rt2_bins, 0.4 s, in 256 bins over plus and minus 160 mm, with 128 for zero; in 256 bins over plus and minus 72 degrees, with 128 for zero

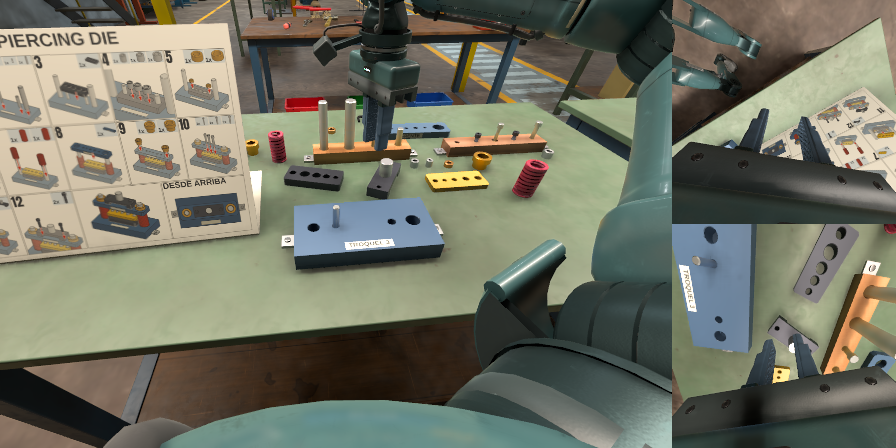R 444 -336 111, -1 0 -100, 100 -7 -1, 25. L 399 151 231, 0 0 -100, 94 35 0, 40. Base. Head -32 43. Camera 100 -44 331, 62 -39 -68, -53 -85 0

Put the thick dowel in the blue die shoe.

0 172 54 124 128 128 126 197 128 128 128 128 128 128 161 128 128 128 128 128
